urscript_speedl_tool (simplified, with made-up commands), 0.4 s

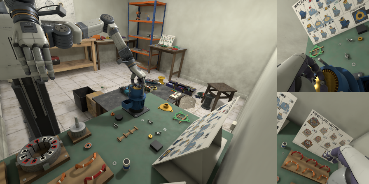R -281 150 389, 1 100 0, 59 0 -81, 96, tips 15 -12 123, 21 106 124, 4 106 125, -13 107 122, -28 104 102. L 19 364 730, -1 100 -4, -90 1 43, 3, tips 17 -33 107, 19 -58 108, 6 -43 68, -10 -41 60, -21 -40 54. Base. Camera 537, 3 48 88, 100 -6 0

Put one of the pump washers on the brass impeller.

right: speedl(in_tool([0.000, 0.000, 0.000, 0.00, 0.00, 0.00]), a=5)
right: rq_move(0)
right: set_thumb([0.000, 0.000, 0.000])
right: set_index([0.000, 0.000, 0.000])
right: set_middle([0.000, 0.000, 0.000])
right: set_ring([0.000, 0.000, 0.000])
right: set_little([0.000, 0.000, 0.000])
left: speedl(in_tool([0.000, 0.000, 0.000, 0.00, 0.00, 0.00]), a=5)
left: rq_move(238)
left: set_thumb([0.000, 0.014, 0.004])
left: set_index([-0.001, -0.018, 0.004])
left: set_middle([0.000, 0.000, 0.000])
left: set_ring([0.000, 0.000, 0.000])
left: set_little([0.000, 0.000, 0.000])
set_base([0.000, 0.000, 0.000])
